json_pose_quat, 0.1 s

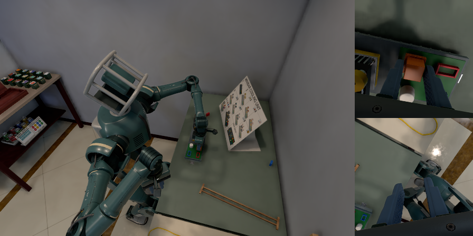R 302 -278 274, 0 0 -100, -74 -67 1, 31. L 413 140 57, 0 0 -100, 1 -100 0, 31. Base. Camera 492 -600 1011, -20 69 -69, 97 26 -2
{"right": {"position": [0.302, -0.278, 0.274], "rotation": [0.002, 0.913, -0.407, -0.001], "gripper": 0.031}, "left": {"position": [0.413, 0.140, 0.057], "rotation": [0.000, -1.000, -0.004, -0.001], "gripper": 0.031}, "base": [0.000, 0.000, 0.000]}

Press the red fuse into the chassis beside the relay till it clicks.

{"left": {"position": [0.412, 0.141, 0.073], "rotation": [0.000, -1.000, -0.009, -0.001], "gripper": 0.028}}
